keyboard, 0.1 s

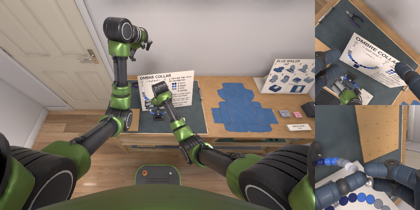R -58 788 428, -58 81 3, -81 -58 3, 1, tips 0 -10 129, 12 5 128, -12 11 131. L -89 441 564, -7 91 41, 82 -18 55, 72, tips 0 45 145, 12 -43 147, -12 -44 146. Base. Camera 1769, 0 87 50, 100 0 0

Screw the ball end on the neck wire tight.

R> a1 w1 e13 x1 L> x1
